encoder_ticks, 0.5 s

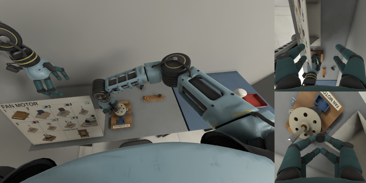R joints 84 -8 -107 82 -97 70 144, 378 131 909, 7 5 -100, -61 79 0, 19, tips 18 -17 130, 19 18 131, -19 7 127, -19 -7 127. L joints 119 72 -108 114 -78 95 40, 420 312 1115, 0 0 -100, 100 -3 0, 77, tips 18 47 131, 19 -47 131, -19 -47 131, -19 46 131. Torso joints 768. Base. Head -8 57. Camera 122 -7 1454, 53 -8 -84, -14 -99 0
3009,1961,825,2978,939,2840,3692,19,18,-17,130,19,18,131,-19,7,127,-19,-7,127,3403,2866,820,3344,1159,3133,2498,77,18,47,131,19,-47,131,-19,-47,131,-19,46,131,768,0,0,2048,1958,2699

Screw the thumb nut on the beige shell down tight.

3008,1964,826,2982,964,2820,3257,26,18,-20,130,19,21,131,-19,9,127,-19,-10,127,3403,2866,820,3345,1159,3133,2498,77,18,47,131,19,-46,131,-19,-46,131,-19,46,131,768,0,0,2048,1958,2699
